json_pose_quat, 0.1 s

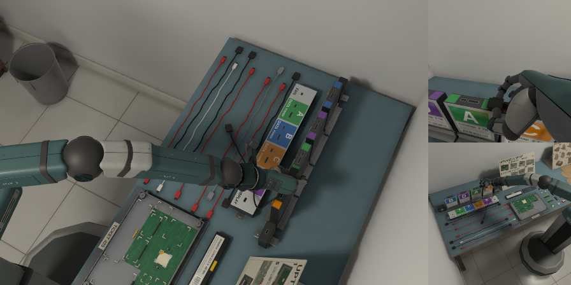R 390 -767 144, 61 -23 -76, -34 -94 0, 9, tips 18 30 107, 23 62 109, 7 45 64. Base. Camera -157 -789 1431, 41 18 -89, 27 -96 -7
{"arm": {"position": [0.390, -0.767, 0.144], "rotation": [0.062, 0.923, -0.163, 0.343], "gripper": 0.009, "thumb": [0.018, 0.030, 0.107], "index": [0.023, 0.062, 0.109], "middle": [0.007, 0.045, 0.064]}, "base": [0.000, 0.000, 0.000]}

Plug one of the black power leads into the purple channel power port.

{"arm": {"position": [0.391, -0.767, 0.143], "gripper": 0.000, "thumb": [0.019, 0.045, 0.100], "index": [0.021, 0.047, 0.100], "middle": [0.007, 0.045, 0.063]}}
